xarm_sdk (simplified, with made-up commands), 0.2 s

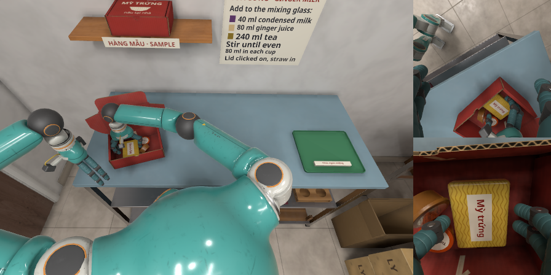R 554 107 39, 1 1 -100, 13 99 1, 78, tips 0 -49 146, 12 47 147, -12 46 147. L 394 231 205, -1 0 -100, 84 54 -1, 126, tips 0 75 146, 12 -74 146, -12 -74 147. Base. Camera -65 12 833, 54 -26 -80, -41 -91 2
right.set_servo_cartesian([553.6, 107.1, 39.5, 179.5, 0.6, 172.4])
right.set_gripper_position(527)
right.move_thumb(0.0, -48.8, 145.5)
right.move_index(11.5, 46.7, 146.6)
right.move_middle(-11.5, 46.4, 146.7)
left.set_servo_cartesian([393.7, 230.8, 204.6, -179.5, -0.2, 122.8])
left.set_gripper_position(850)
left.move_thumb(0.0, 75.3, 145.6)
left.move_index(11.5, -73.8, 146.4)
left.move_middle(-11.5, -74.1, 146.7)
base.move(0.0, 0.0, 0.0)

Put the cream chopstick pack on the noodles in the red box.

right.set_servo_cartesian([553.4, 106.1, 51.5, 179.5, 0.6, 172.4])
right.set_gripper_position(529)
right.move_thumb(0.0, -49.2, 145.5)
right.move_index(11.5, 47.1, 146.6)
right.move_middle(-11.5, 46.8, 146.7)
left.set_servo_cartesian([393.7, 230.9, 204.6, -179.5, -0.2, 122.8])
left.move_thumb(0.0, 75.2, 145.6)
left.move_index(11.5, -73.9, 146.4)
left.move_middle(-11.5, -73.7, 146.2)
